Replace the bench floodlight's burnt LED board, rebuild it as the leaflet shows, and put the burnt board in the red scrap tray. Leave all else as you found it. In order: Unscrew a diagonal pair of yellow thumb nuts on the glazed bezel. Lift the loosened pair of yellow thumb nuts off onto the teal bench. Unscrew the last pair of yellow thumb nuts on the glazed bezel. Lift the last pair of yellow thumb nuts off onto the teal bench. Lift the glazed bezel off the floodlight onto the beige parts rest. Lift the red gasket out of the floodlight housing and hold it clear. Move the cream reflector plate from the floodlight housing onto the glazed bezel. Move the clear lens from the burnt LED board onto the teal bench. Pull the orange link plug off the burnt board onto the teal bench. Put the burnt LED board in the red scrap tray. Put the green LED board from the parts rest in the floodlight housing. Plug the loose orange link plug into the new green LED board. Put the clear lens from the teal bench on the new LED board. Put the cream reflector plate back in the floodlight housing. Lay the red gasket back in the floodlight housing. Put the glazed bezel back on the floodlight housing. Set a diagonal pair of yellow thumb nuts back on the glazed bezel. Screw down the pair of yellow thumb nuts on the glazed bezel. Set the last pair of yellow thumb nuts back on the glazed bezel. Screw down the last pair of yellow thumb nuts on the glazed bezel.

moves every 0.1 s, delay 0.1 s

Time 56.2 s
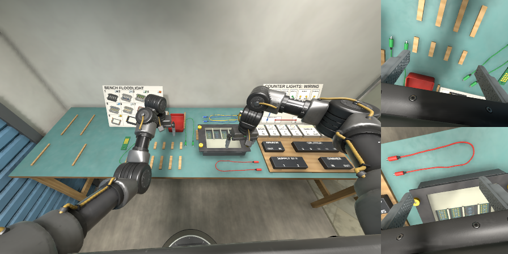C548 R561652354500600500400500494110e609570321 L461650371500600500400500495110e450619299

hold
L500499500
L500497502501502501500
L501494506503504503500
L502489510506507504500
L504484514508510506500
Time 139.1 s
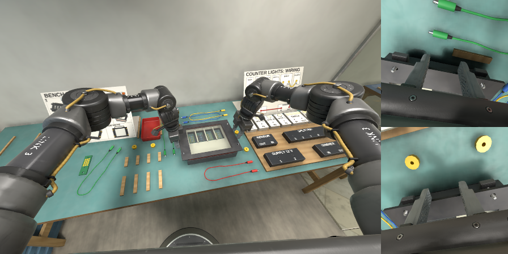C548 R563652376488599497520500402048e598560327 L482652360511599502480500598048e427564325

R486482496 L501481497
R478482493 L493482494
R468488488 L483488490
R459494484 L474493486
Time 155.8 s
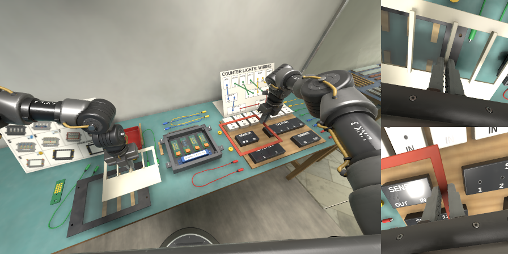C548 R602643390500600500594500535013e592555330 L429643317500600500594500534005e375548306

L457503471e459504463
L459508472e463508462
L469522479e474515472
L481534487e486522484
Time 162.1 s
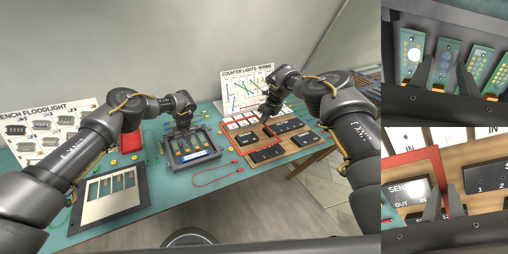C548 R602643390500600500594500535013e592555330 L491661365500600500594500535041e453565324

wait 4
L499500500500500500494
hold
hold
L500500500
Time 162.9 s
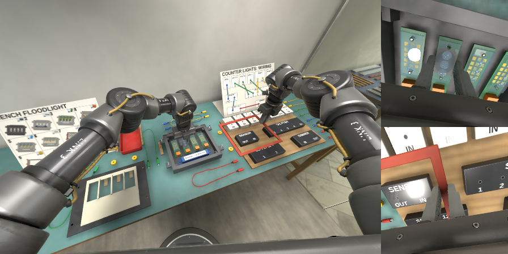C548 R602643390500600500594500535013e592555330 L491661366500600500594500535031e453565324

hold
L500499500
L500494500
L500487500
L500477499
L500468497
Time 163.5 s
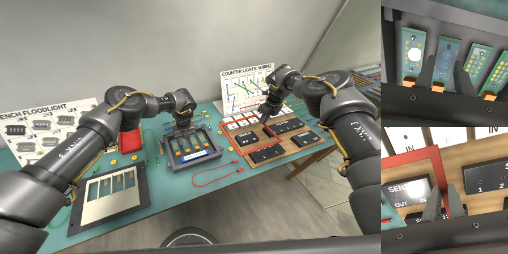C548 R602643390500600500594500535013e592555330 L491657365500600500594500535031e452561325

L498466484
L498469469e471473505
L497481457e470477504
L497493449e477485501
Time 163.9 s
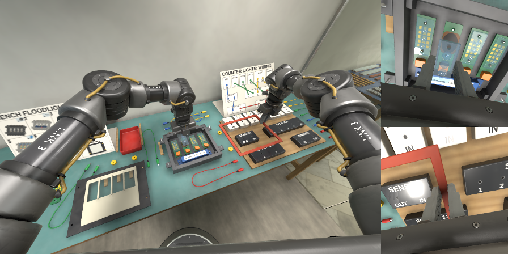C548 R602643390500600500594500535013e592555330 L490643357500600501594500535031e441550326

L497499445e480492501
L497501444
L497501444
L497502445
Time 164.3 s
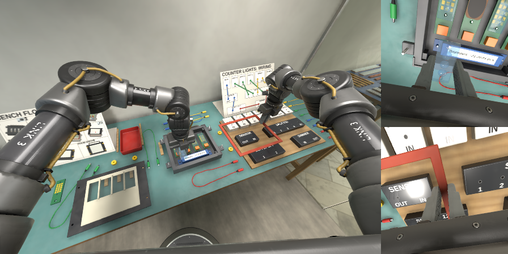C548 R602644390500600500594500535013e592556330 L489643334500600501594500534031e434549327

L497508446e504501500
L497517451e511504500
L498531466e512519500
L500542483e509534499
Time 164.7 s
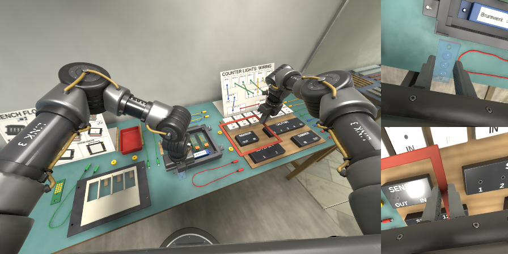C548 R602643390500600500594500535013e592556330 L488648312500600500594500534031e437553327

L500539494
L499529499e498529498
L499516500
hold
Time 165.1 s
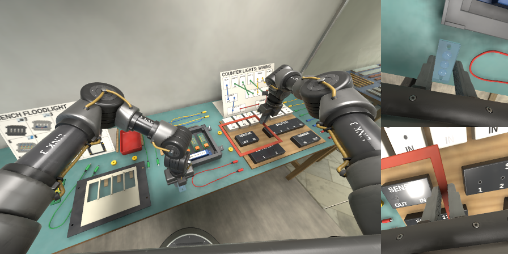C548 R602644390500600500594500535013e592556330 L488662309500600500594500535031e438563326

hold
hold
L500506499
L500512499
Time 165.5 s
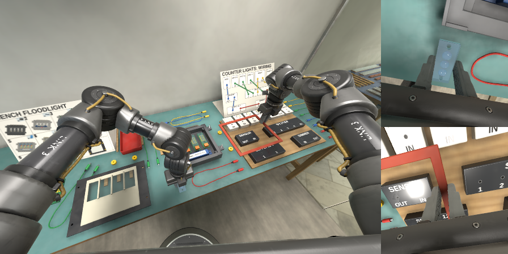C548 R602643390500600500594500535013e592555330 L488663310500600500594500534031e437565326

L500512500
L499509500
hold
L500501500500500500515
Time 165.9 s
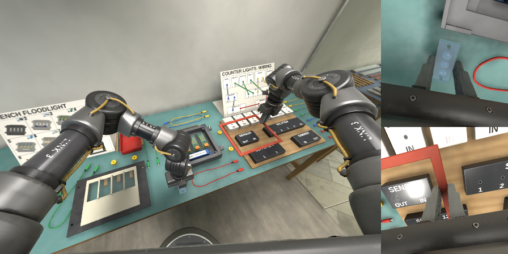C548 R602643390500600500594500535013e592555330 L488668309500600500594500534031e438569325

L500501500500500500514
hold
L500500500
hold
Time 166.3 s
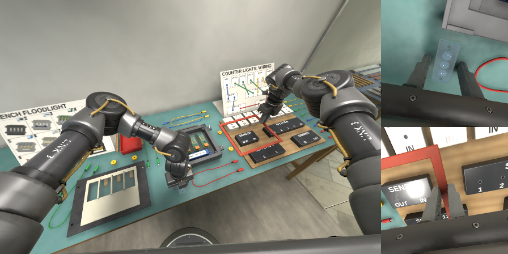C548 R602643390500600500594500535013e592555330 L488668309500600500594500534045e438569325

hold
hold
hold
L500495500
L500489500
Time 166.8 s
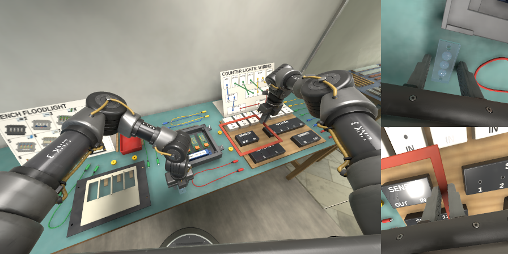C548 R602643390500600500594500535013e592555330 L488667309500600500594500534045e438568326

L500480500
L500471499
L500461502
L500457506500500500488
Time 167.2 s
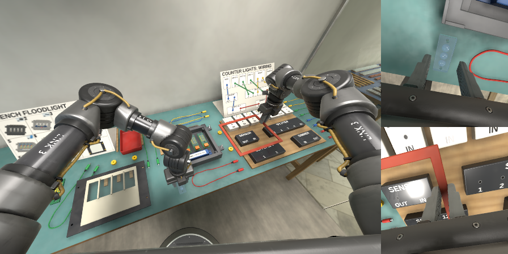C548 R602643390500600500594500535013e592555330 L488658309500600500594500534045e437563326

L504461520
L506473534e500473499
L508485544
L509495548
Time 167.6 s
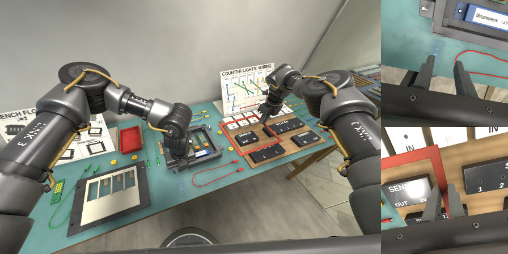C548 R602643390501600500594500535013e592555330 L490643321500600500594500535033e435549327

L509499550
L509500549
L509502547
L508506543
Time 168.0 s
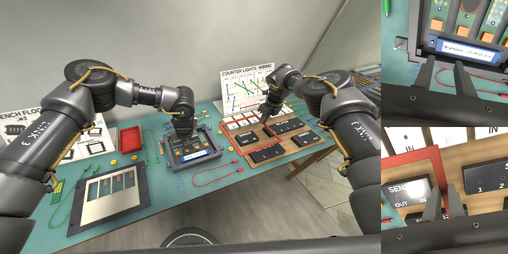C548 R602643390501600500594500535013e592555330 L494642342500600499594500535033e440547326

L505512529
L503516513
L501513503
hold
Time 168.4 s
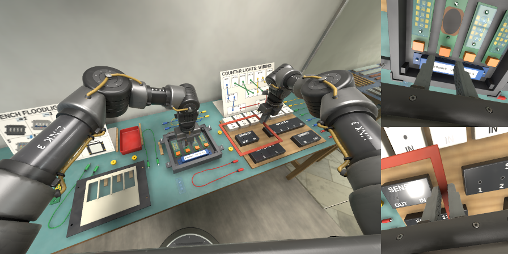C548 R602643390500600500594500535013e592555330 L496648352500600499594500535033e447551326

hold
hold
L500511500
L500522500
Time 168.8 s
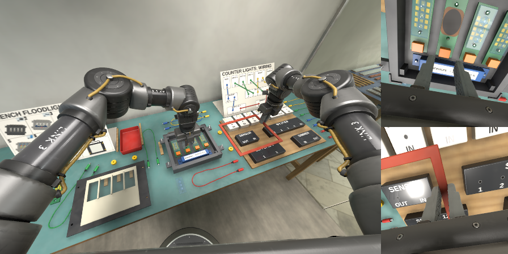C548 R602643390500600500594500535013e592555330 L496650352500600500594500535033e447554326

L500524500
L500521500
L500515500
L500509499
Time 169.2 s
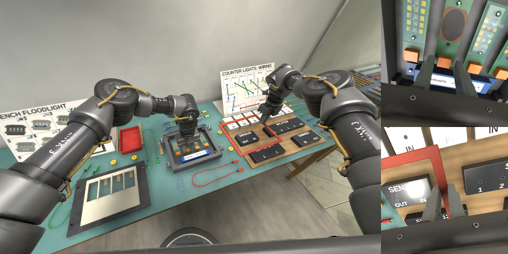C548 R602643390500600500594500535013e592555330 L496659352500600500594500534033e449560325

L500504500
hold
hold
L499499499500500500467
hold
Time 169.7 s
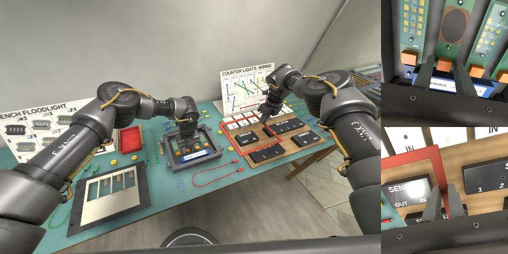C548 R602643390500600500594500535013e592555330 L496660352500600500594500534033e449561325

L500500500
hold
hold
hold
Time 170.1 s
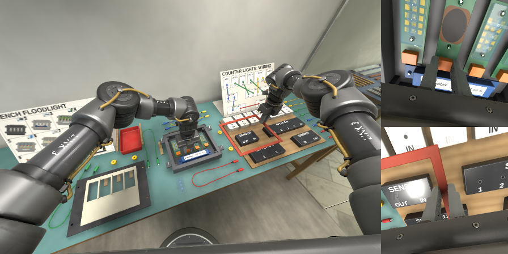C548 R602643390500600500594500535013e592555330 L496660352500600500594500534021e449561325

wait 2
L500491500
L500482500e498485502
L500470500e497476503
L498466496e492474503
L491469483
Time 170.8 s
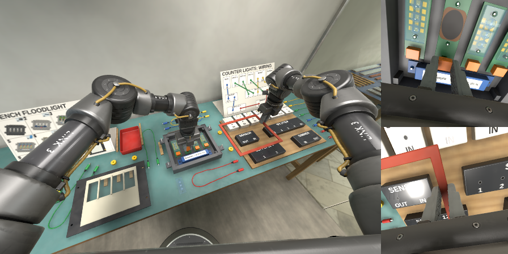C548 R602643390500600500594500535013e592555329 L496654352500600500594500535021e448556326

L483475470
L476485461
L473495455
L472499452
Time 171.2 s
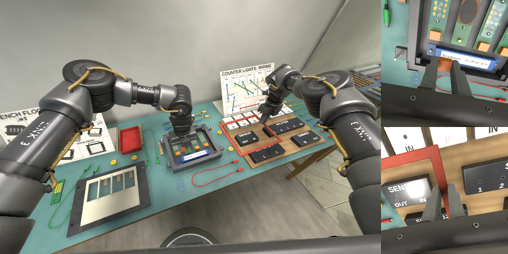C548 R602643390500600500594500535013e592555330 L490643341500600501594500535021e436547327

L473500452e474499498
L473501452e476498498
L473502453
L474508454
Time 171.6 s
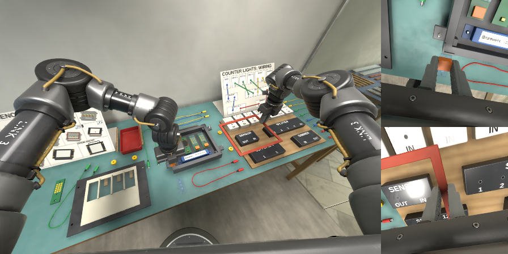C548 R602643390500600500594500535013e592555330 L478642321500600501594499535021e424547326

L476517458
L483531472
L492541486
L498539495
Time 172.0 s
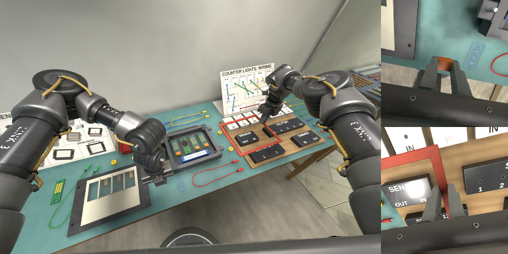C548 R602643390501600500594500535013e592555330 L469650304500600500594500534021e418555326

L499528498
L500515499
hold
hold
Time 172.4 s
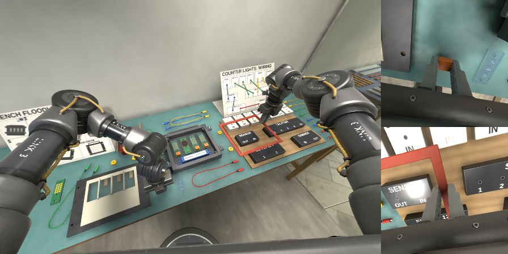C548 R602643390500600500594500535013e592555330 L468663303500600500594500535021e418567324

hold
hold
hold
L500506500
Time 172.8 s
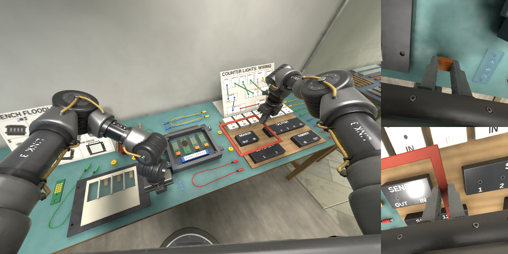C548 R602643390500600500594500535013e592555330 L468663303500600500594500534021e418567324

L500512499
L499513499
L499509500
L500505500
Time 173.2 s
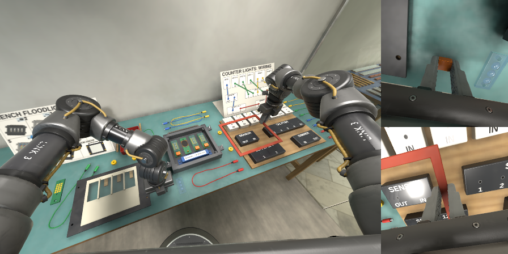C548 R602643390500600500594500535013e592555330 L468668303500600500594500534021e418571324

L500502500500500500516
hold
hold
hold
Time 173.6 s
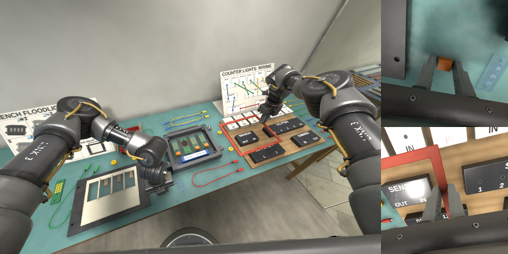C548 R602643390500600500594500535013e592555330 L468668303500600500594500534036e418571324

hold
hold
L500494499e503492502
L500488499
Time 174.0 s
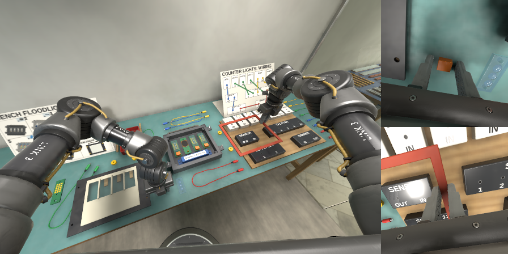C548 R602643390500600500594500535013e592555330 L468667303500600500594500534037e418570324

L500477500
L501466501
L502457505
L505453512500500500505
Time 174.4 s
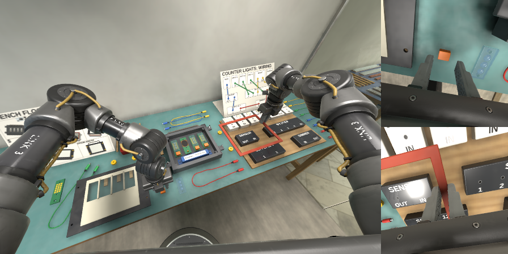C548 R602643390500600500594500535013e592555330 L468656303500600500594500534037e418562325

L511463527
L517479541
L520492549e513488501
L521498552
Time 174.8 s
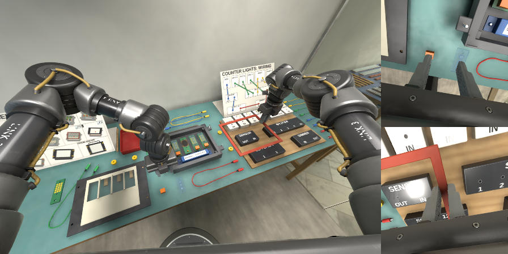C548 R602643390501600500594499535013e592555330 L473643317500600500594500535042e419548326

L522499554
L522500552
L521500551
L521501552
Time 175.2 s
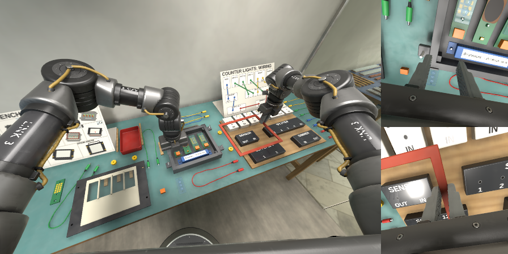C548 R602643390501600500594500535013e592555330 L484642342500600499594500534042e431547327

L521503551
L520507548
L513515532
L505520514
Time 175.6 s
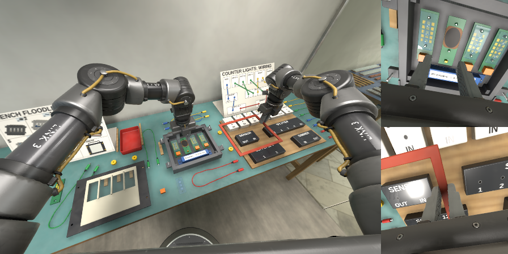C548 R602643390500600500594500535013e592555330 L491646361500600499594500534042e447552326

L500515504
hold
hold
hold
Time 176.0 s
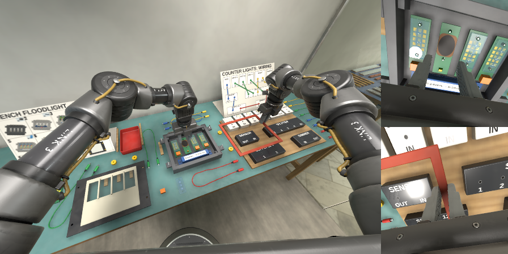C548 R602643390501600500594500535013e592555330 L492649362500600500594500534042e450555326

L501511500
L500523500
L500526500
L500522501
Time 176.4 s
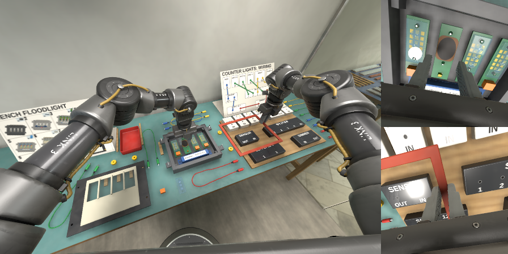C548 R602643390500600500594500535013e592555330 L492656362500600500594500535042e450558325

L500516499
L500510499
hold
hold
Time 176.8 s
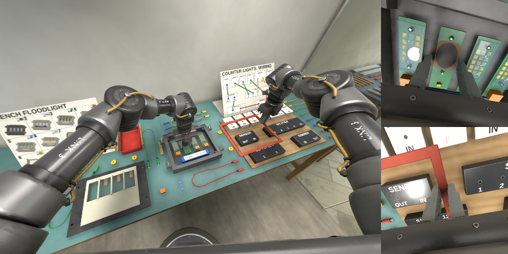C548 R602643390500600500594500535013e592555330 L492662362500600500594500534042e452564325

L500500500500499500486
hold
hold
hold
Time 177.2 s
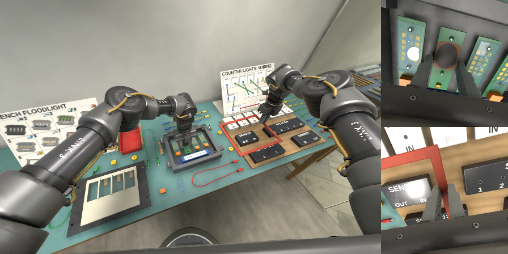C548 R602643390500600500594500535013e592555330 L492662362500600500594500535035e453564324

hold
hold
L500499500500500500492
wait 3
L500495500
L500489500
L500479500e495482502
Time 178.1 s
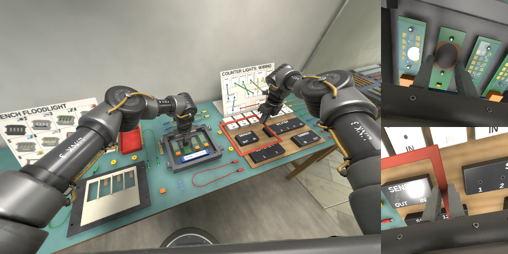C548 R602643390500600500594500535013e592555330 L492661362500600500594500535035e452562325

L498470500e493474504
L488463501
L477463502
L463475505
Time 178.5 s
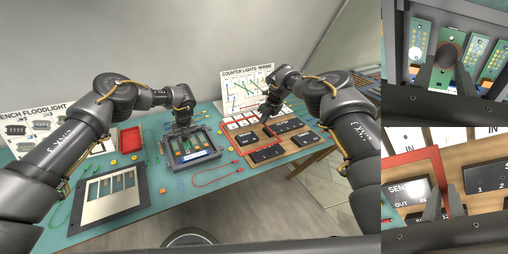C548 R602643390500600500594500535013e592555330 L489647363500600500594500535035e444551326

L452489507500501500500
L447498507
L447499508
L448500507
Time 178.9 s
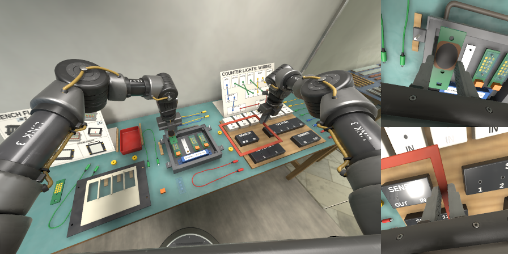C548 R602643390501600500594500535013e592555330 L469643366500600500594500534035e427547326

L448499507
L448499507
L448500507
L448500507
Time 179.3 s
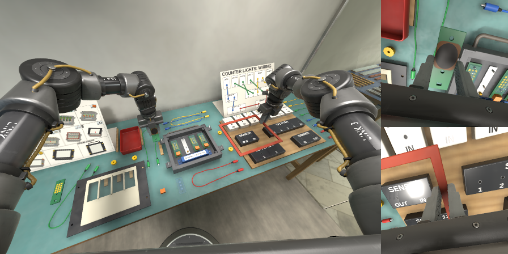C548 R602643390500600500594500535013e592555330 L446643369500600500594500534035e411546324

L447500508500501501500e476497493
L449500508e479496493
L451502507e479504493
L456512506e481516495
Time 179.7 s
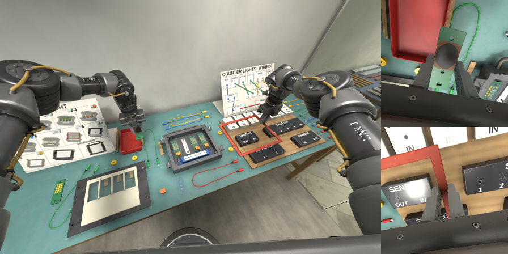C548 R602643390501600500594500535013e592555330 L423643372500600500594500533035e401546320

L465523505e491522497
L480528502e498521500
L494524501e503516501
L501513500
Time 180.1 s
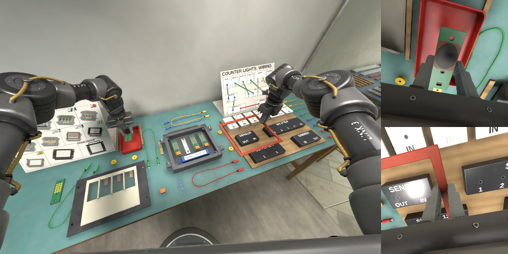C548 R602643390501600500594499535013e593555330 L412653373500600499594500533035e400555320

L501504499
hold
hold
L499511501
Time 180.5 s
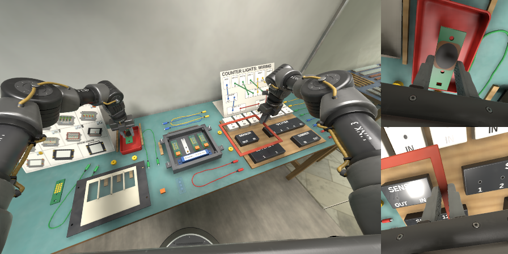C548 R602643390500600500594500535013e592555330 L411655374499600500594501533035e400556320

L499522501
L499525500
L500521501e506520500
L500515500e504518499
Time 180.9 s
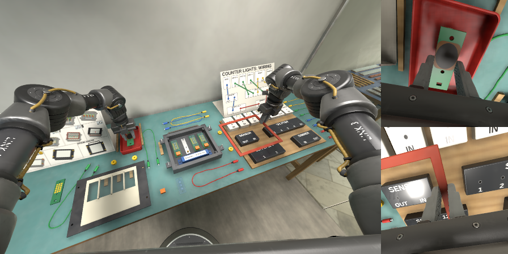C548 R602643390500600500594500535013e592555330 L411663374499600500594501533035e403564321

L500510499500499500500e503512499
L500505499e502504500
L500501500500500500514
L500499500500500500509
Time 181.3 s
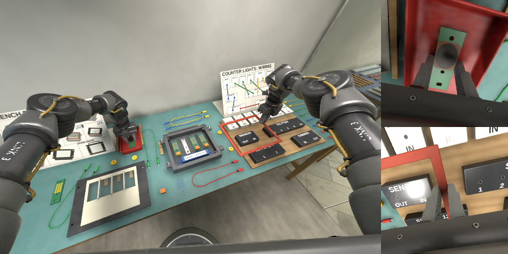C548 R602643390501600500594500535013e592555330 L411667374500600500594501534035e404567321

hold
hold
hold
hold
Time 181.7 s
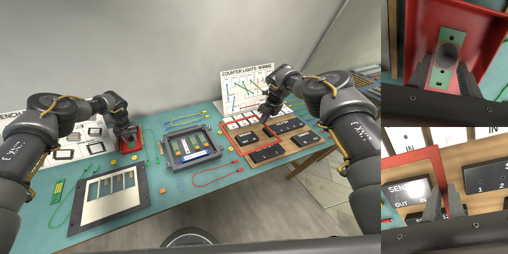C548 R602643390500600500594500535013e592555330 L411667374500600500594501534044e404566321

hold
hold
L500495500
L500488500
L500478500
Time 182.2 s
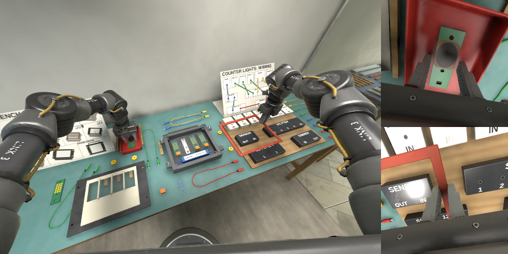C548 R602643390500600500594500535013e592555330 L411665374500600500594500534044e403565320

L499469497
L495462489
L490462477500500499504
L483475464
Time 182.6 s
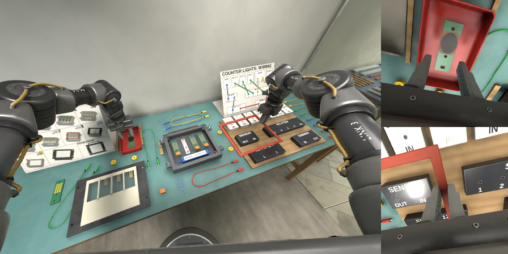C548 R602643390500600500594500535013e592555330 L409652371499600500594501534044e396556319

L478489454
L476498450
L476500449
L477500449e460495464
